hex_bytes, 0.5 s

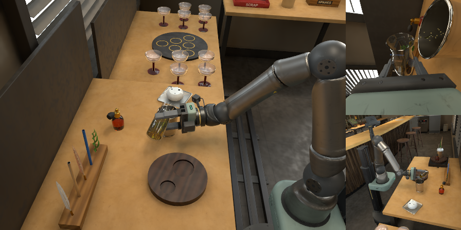R -16 667 702, -99 9 -14, 6 98 19, 53. Base. Camera 1653, 3 67 74, 100 -4 0

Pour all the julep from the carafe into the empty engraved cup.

8287C67E588E7FC9379B9800800800
